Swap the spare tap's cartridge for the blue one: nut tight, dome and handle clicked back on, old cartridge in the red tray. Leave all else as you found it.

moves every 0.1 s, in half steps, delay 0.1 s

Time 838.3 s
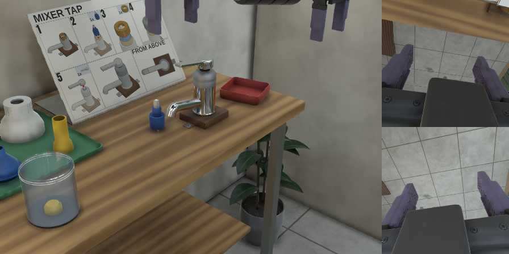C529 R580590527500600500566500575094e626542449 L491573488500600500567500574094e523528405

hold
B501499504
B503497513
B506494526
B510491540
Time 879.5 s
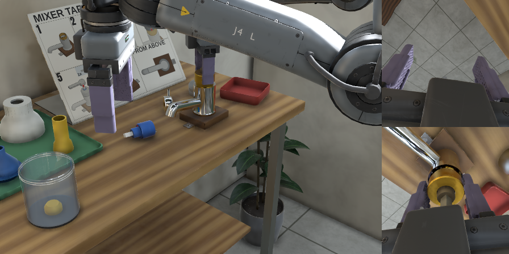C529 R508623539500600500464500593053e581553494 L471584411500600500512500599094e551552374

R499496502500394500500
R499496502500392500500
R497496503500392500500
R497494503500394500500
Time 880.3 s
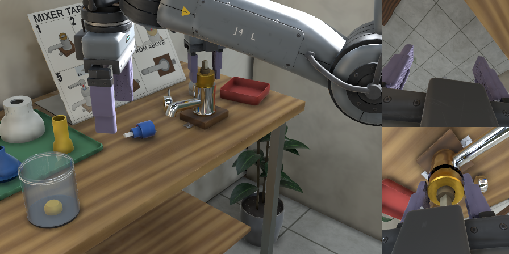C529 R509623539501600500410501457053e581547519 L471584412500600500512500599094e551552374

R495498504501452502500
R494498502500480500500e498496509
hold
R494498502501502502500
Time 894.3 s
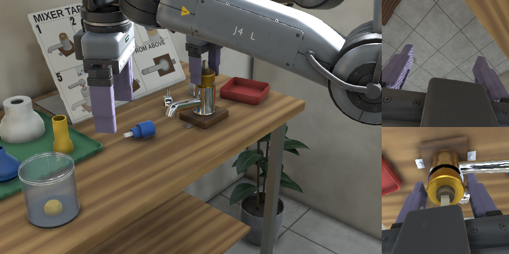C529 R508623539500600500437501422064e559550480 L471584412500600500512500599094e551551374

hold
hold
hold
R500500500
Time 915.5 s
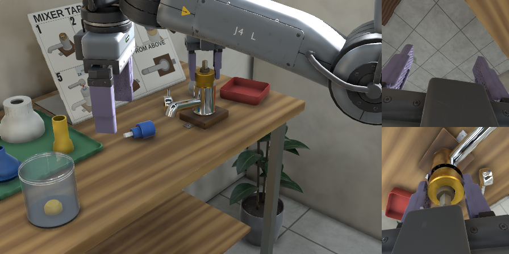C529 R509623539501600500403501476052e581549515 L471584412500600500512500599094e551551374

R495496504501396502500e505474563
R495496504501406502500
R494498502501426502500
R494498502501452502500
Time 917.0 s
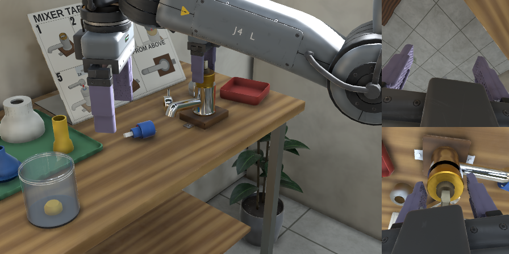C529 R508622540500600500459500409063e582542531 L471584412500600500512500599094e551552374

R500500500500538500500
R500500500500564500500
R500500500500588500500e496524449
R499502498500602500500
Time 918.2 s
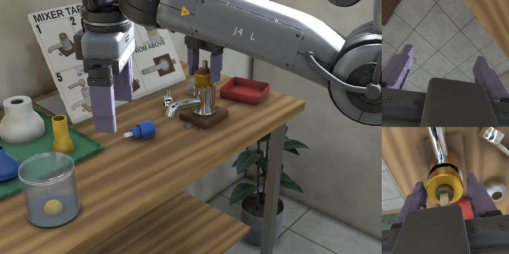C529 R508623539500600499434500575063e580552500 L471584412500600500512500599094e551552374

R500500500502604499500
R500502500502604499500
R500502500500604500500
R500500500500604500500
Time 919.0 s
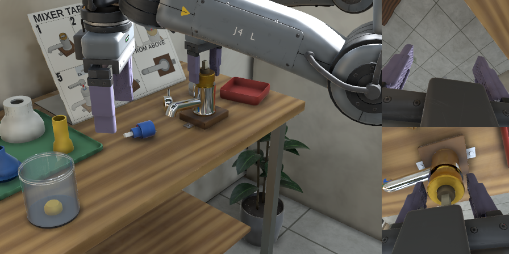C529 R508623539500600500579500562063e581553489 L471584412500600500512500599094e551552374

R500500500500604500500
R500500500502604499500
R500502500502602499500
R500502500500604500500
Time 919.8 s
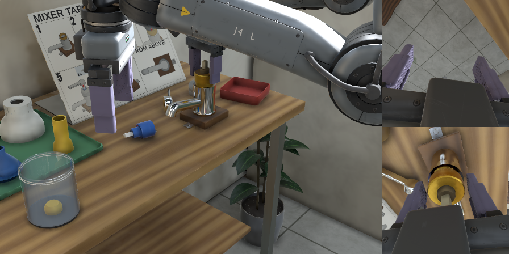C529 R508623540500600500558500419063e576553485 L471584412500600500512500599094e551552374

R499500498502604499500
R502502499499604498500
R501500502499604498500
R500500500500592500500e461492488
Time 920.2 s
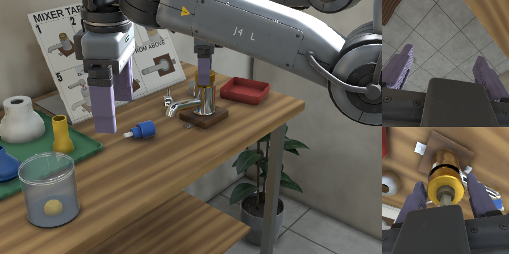C529 R508623539500600500481500402063e568552483 L471584412500600500512500599094e551552374

R499502498500574500500
R502502499501548498500
R500500500501520498500
hold
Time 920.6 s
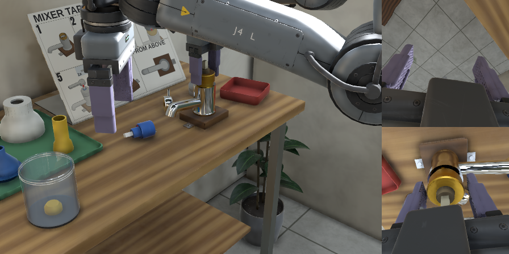C529 R508623539500600500437500422063e560550480 L471584412500600500512500599094e551552374

hold
R500500500500498500475
hold
hold
hold
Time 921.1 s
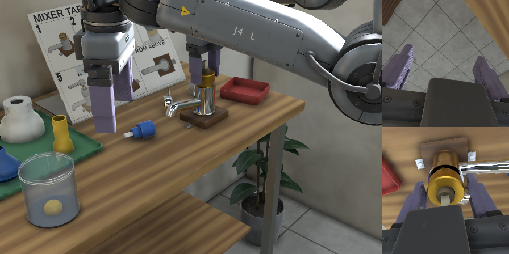C529 R508623539500600500437500422063e560550480 L471584412500600500512500599094e551552374

hold
hold
R500500500500488500490
R500500500500464500490
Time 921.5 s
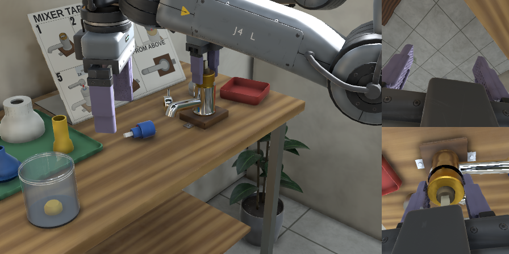C529 R508623539500600500438500421053e560550480 L471584412500600500512500599094e551552374

R501500502500436500490
R499498502500412500500
R498498501498398501500
R498498501499396502500
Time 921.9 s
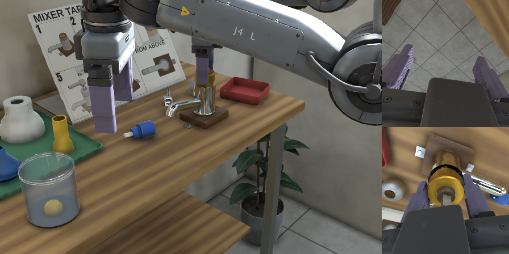C529 R508623539501600500489501401053e567552483 L471584412500600500512500599094e551552374

R498498501499396502500
R498498501501396502500
R498498501501396502500
R498498501498396501500
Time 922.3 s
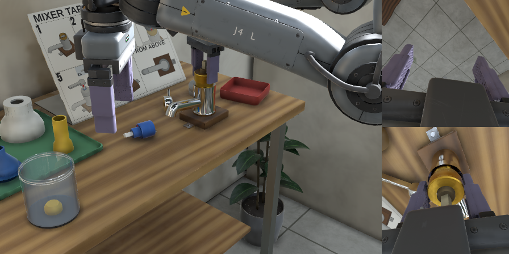C529 R508623539500600500556500417052e575553485 L471584412500600500512500599094e551552374

R498498501498396501500
R500500500500396500500
R500500500501396502500
R500498500500396500500
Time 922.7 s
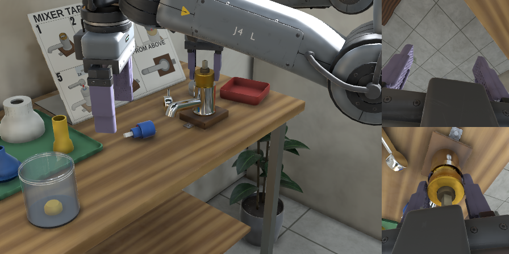C529 R508623539500600500600500494052e579553486 L471584412500600500512500599094e551552374

R498498499500396500500
R500500500498396501500
R500500500498396501500
R500498500500396500500
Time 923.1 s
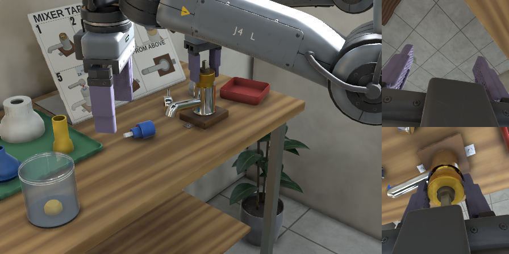C529 R508623539500600500573500568052e581553488 L471584412500600500512500599094e551552374

R500498500500396500500
R500500500500396500500e496500524
R500500500500396500500
R501498502500396500500
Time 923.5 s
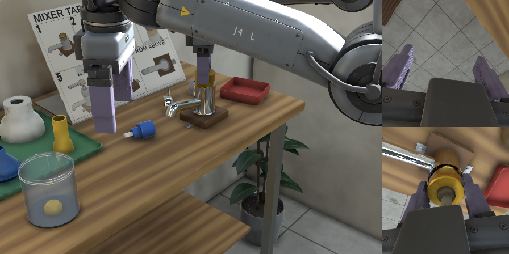C529 R508623539500600500501500600052e582553492 L471584412500600500512500599094e551552374

R501498502500396500500
R499498502500396500500
R499498502499396498500
R499498502500396500500
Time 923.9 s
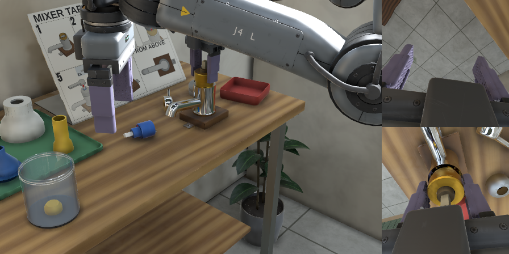C529 R508623539500600500435500576052e581552498 L471584411500600500512500599094e551552374

R499498502500396500500
R499498502500396500500
R497498503501396502500
R497498503501396502500
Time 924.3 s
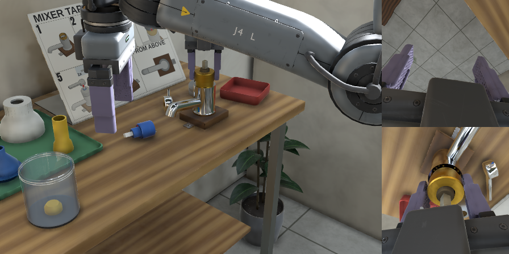C529 R509623539501600500400501496053e580550510 L471584412500600500512500599094e551552374

R495496504501396502500e509474568
R495496504501396502500
R495496504501406502500e504474553
R495496504501426502500
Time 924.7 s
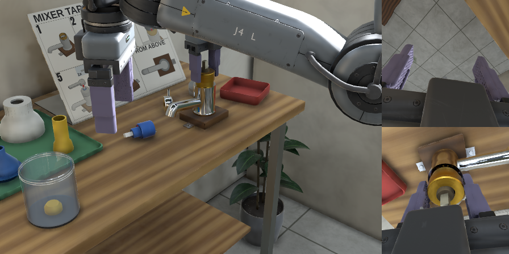C529 R509623539501600500434501425053e582544526 L471584412500600500512500599094e551552374

R492498502501454502500
R494498502501480502500
hold
hold
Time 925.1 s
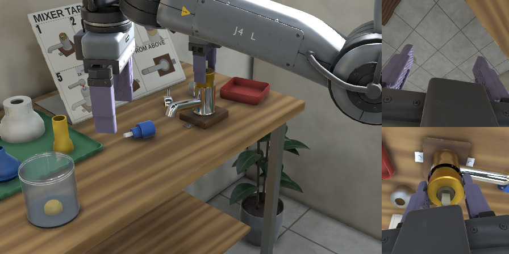C529 R509623539501600500459500409053e582541532 L471584412500600500512500599094e551551374

R496490501501506502500
R499484502501514502500
R498484501500538500500
R499488498500562500500e495518466
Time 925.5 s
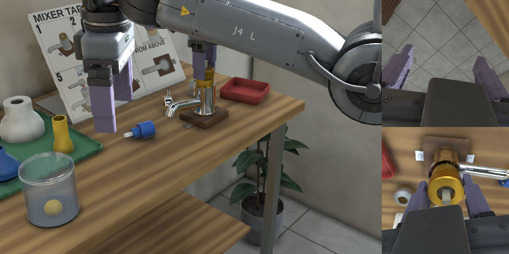C529 R509620540500600500452500413053e582541531 L471584412500600500512500599094e551551374

R498490499500578500500e492524457
R500492500500588500500e492512477
R498488501500588500500e497488526
R496484501500584500500e499472554
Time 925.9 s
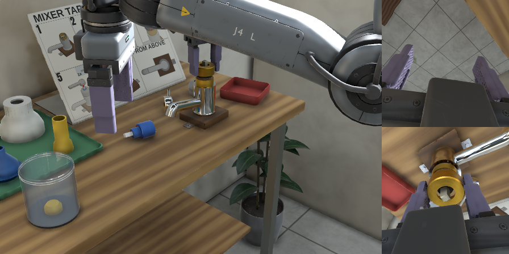C529 R509618539500600500410500457053e581545525 L471584411500600500512500599094e551552374

R499482502500586500500e498464561
R498480501498588501500e496460561
R498474501498590501500e493456564
R498466501498592499500e489450563
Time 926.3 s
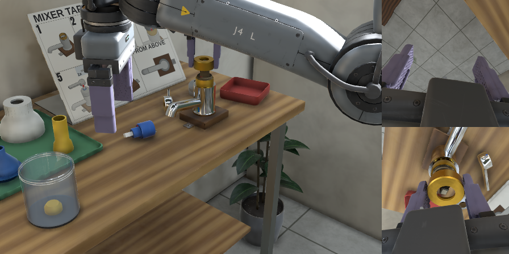C529 R508614539500600501402500521053e581538537 L471584412500600500512500599094e551552374

R500468500498578499500e490456553
R498474501498558501500e492466538
R499484498498534501500e496480522
Re496490509
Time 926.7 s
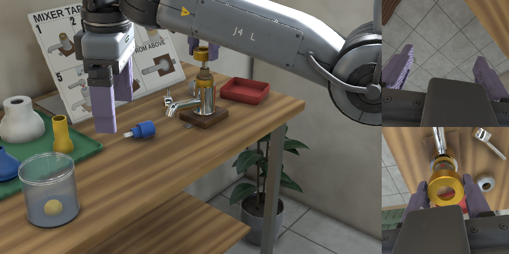C529 R508608540500600500426500567053e579529549 L471584412500600500512500599094e551552374

R500498500500502500500
hold
hold
R487498499500504500500
R467494495500512500500e464494504
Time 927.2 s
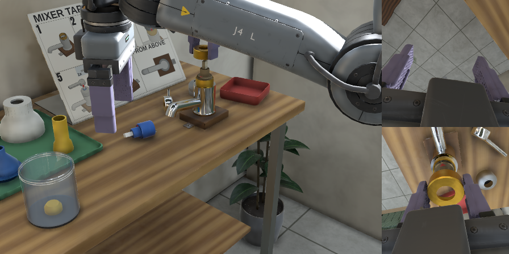C529 R508607539500600500428500569053e579527550 L471584412500600500512500599094e551552374

R447496490500532500500e443486510
R435504491500558500500e429484507
R435512489498578501500e429482505
R441516490498588501500e433476506
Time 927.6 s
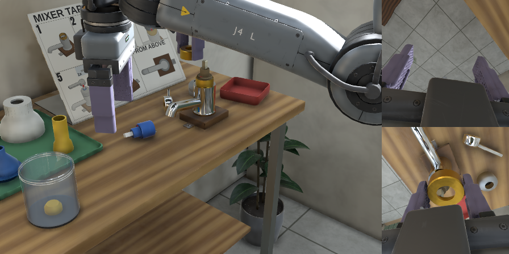C529 R498608538500600500448500585053e568525551 L471584412500600500512500599094e551552374

R450520493500590500500e444482499
R457522495500592500500e458504483
R463524494498592501500
R467526495500592500500
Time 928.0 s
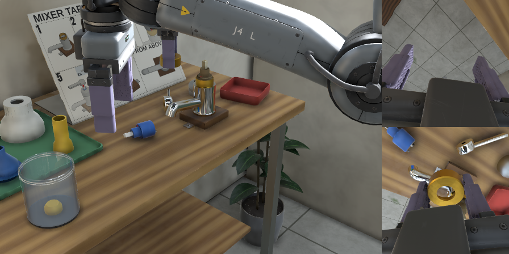C529 R486612536500600500515500599053e555523550 L471584412500600500512500599094e551552374

R470528496500592500500
R472530495500592500500
R474532497500592500500
R474534497500592500500
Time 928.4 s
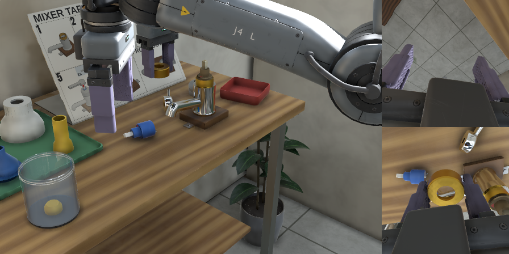C529 R480618535500600500570500572053e550529541 L471584412500600500512500599094e551552374

R478536496500592500500
R480538495501592502500
R481542497501590502500e495528452
R481546499500590500500e499536436
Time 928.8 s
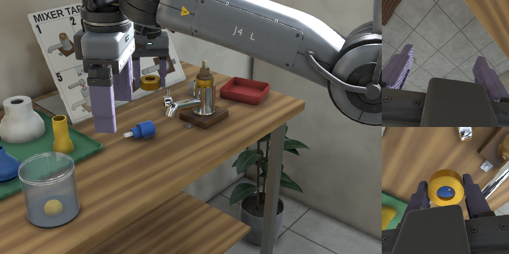C529 R474627534500600500600500499053e546534532 L471584412500600500512500599094e551552374

R485556500502590499500e501536429
R492566500502588499500e493528431
R496568499502568501500e479510448
R496562501502542501500e463492471
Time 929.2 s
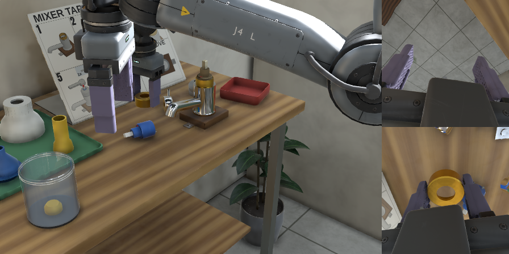C529 R471639533501600499576499436053e544540518 L471584412500600500512500599094e551552374

R497546505502520501500e457482487
R497528503e465482495
R499514502
R499506502502500499516
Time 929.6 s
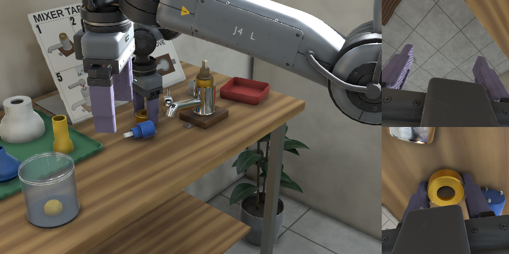C529 R470650533500600500562500421053e535537513 L471584412500600500512500599094e551551374

R499502502
hold
hold
hold
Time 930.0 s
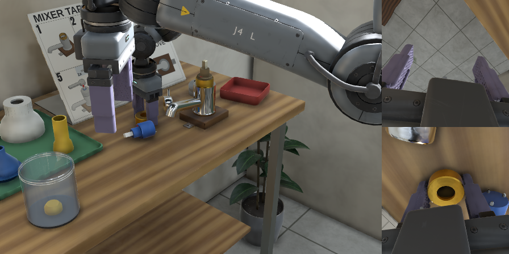C529 R470651533500600500562500421053e533536513 L471584412500600500512500599094e551551374

hold
hold
hold
R499478498
R499456498498498501466e566538498
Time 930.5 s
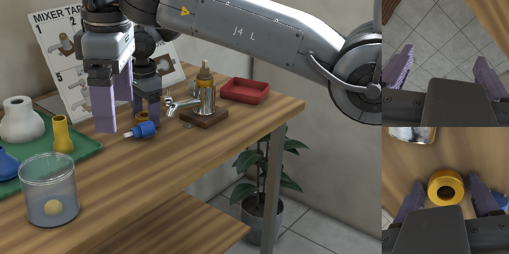C529 R470651533500600500562500421069e533536513 L471584412500600500512500599094e551552374

R502450501498486501500e558532498
R501452502500468500500e539516506
R499454502500440500500e522502519
R500460500500416500500e510492528
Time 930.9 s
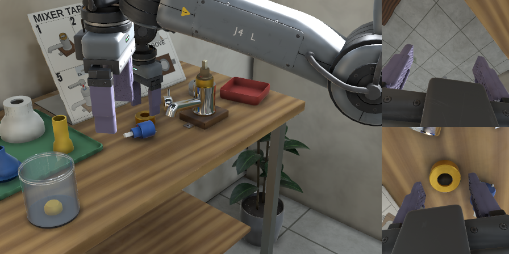C529 R470641533500600500571500430069e545542514 L471584412500600500512500599094e551552374

R500464500500406500500e503488532
R500468500500404500500e497486534
R502472501499402498500
R504474501499402498500
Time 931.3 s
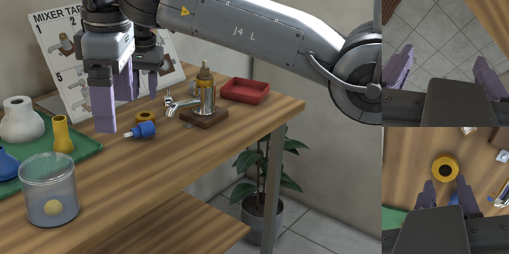C529 R470633533499600501600501490035e547540521 L471584412500600500512500599094e551552374

R506474500498404499500
R506474500498404501500
R509476502500404500500
R513476503499404498500
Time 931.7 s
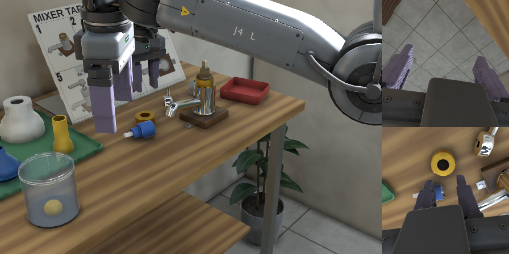C529 R471627533500600500585500553035e547537528 L471584412500600500512500599094e551552374

R513474503500404500500
R513474503500404500500
R521476502499404498500
R524472504500404500500
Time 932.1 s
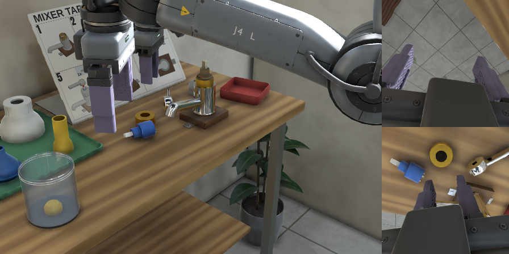C529 R475621534500600500517500599035e548532535 L471584412500600500512500599094e551552374

R533466505500404500500
R543464507500408500500
R557462509500424500500e543462557
R572464511500446500500e549444569
